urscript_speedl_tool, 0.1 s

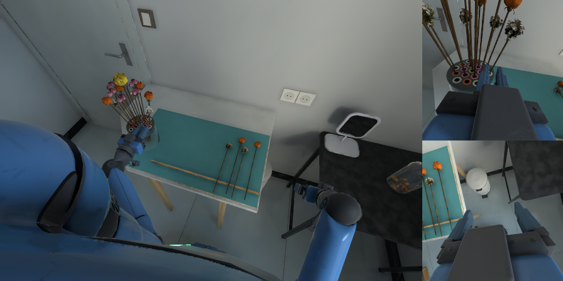R 364 654 243, 20 85 49, 93 0 -38, 94. L -302 641 531, 26 11 96, 96 3 -26, 18. Base. Head 22 54. Camera 834, 0 81 59, 100 0 0

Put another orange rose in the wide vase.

speedl(in_tool([0.000, 0.000, 0.000, 0.00, 0.00, 0.00]), a=5) # right
rq_move(0) # right
speedl(in_tool([-0.043, 0.217, 0.053, 0.01, -0.70, -0.05]), a=5) # left
rq_move(206) # left
set_base([0.000, 0.000, 0.00])
set_head([0.00, 0.00])
